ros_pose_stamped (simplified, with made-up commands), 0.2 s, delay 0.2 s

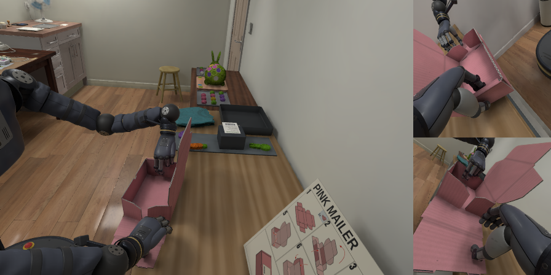R 588 -182 809, 17 37 -91, 36 84 40, 50, tips 16 14 122, 21 80 125, 4 79 125, -12 80 121, -27 83 109. L 581 132 819, 3 -1 -100, 13 99 0, 14, tips 14 -30 125, 23 -57 125, 6 -59 124, -10 -43 53, -22 -41 51. Base. Camera 671 -664 1428, 8 87 -50, 100 -4 8
right_pose: {position: {x: 0.5884, y: -0.1818, z: 0.8087}, orientation: {x: 0.199, y: 0.958, z: 0.201, w: 0.045}}
right_gripper: {position: 0.0504}
right_thumb: {thumb_x: 0.0158, thumb_y: 0.0142, thumb_z: 0.1224}
right_index: {index_x: 0.0214, index_y: 0.0796, index_z: 0.1254}
right_middle: {middle_x: 0.0043, middle_y: 0.0795, middle_z: 0.1250}
right_ring: {ring_x: -0.0120, ring_y: 0.0800, ring_z: 0.1214}
right_little: {little_x: -0.0271, little_y: 0.0826, little_z: 0.1092}
left_pose: {position: {x: 0.5814, y: 0.1318, z: 0.8189}, orientation: {x: 0.066, y: 0.998, z: -0.003, w: 0.014}}
left_gripper: {position: 0.0136}
left_thumb: {thumb_x: 0.0138, thumb_y: -0.0295, thumb_z: 0.1247}
left_index: {index_x: 0.0231, index_y: -0.0571, index_z: 0.1249}
left_middle: {middle_x: 0.0064, middle_y: -0.0591, middle_z: 0.1243}
left_ring: {ring_x: -0.0099, ring_y: -0.0433, ring_z: 0.0527}
left_little: {little_x: -0.0225, little_y: -0.0414, little_z: 0.0507}
base: {forward: 0.0000, left: 0.0000, turn_left: 0.000}

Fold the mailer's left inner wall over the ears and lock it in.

right_pose: {position: {x: 0.5877, y: -0.1828, z: 0.7982}, orientation: {x: 0.200, y: 0.958, z: 0.203, w: 0.040}}
right_gripper: {position: 0.0647}
right_thumb: {thumb_x: 0.0167, thumb_y: 0.0007, thumb_z: 0.1216}
right_index: {index_x: 0.0215, index_y: 0.0798, index_z: 0.1254}
right_middle: {middle_x: 0.0043, middle_y: 0.0797, middle_z: 0.1251}
right_ring: {ring_x: -0.0120, ring_y: 0.0799, ring_z: 0.1214}
left_pose: {position: {x: 0.5817, y: 0.1363, z: 0.8059}, orientation: {x: 0.063, y: 0.997, z: -0.047, w: -0.005}}
left_gripper: {position: 0.0269}
left_thumb: {thumb_x: 0.0148, thumb_y: -0.0250, thumb_z: 0.1235}
left_index: {index_x: 0.0231, index_y: -0.0667, index_z: 0.1249}
left_middle: {middle_x: 0.0064, middle_y: -0.0667, middle_z: 0.1248}
left_ring: {ring_x: -0.0098, ring_y: -0.0401, ring_z: 0.0622}
left_little: {little_x: -0.0215, little_y: -0.0398, little_z: 0.0553}
